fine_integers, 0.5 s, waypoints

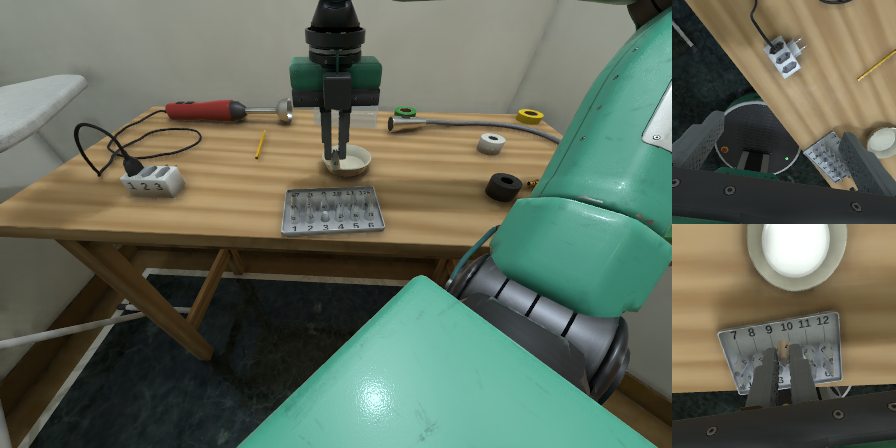R 382 -294 90, 0 1 -100, -61 -79 0, 11. L 574 -71 297, 0 0 -100, 0 -100 0, 110. Camera 114 -56 283, 53 -47 -71, -67 -75 0
38169,-29419,9045,-29670,10156,78,1119,57370,-7054,29657,-31408,8,29,11000

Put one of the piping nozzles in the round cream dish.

43722,-37475,7507,-29734,10189,-5,937,57369,-7033,29669,-31419,5,16,11000
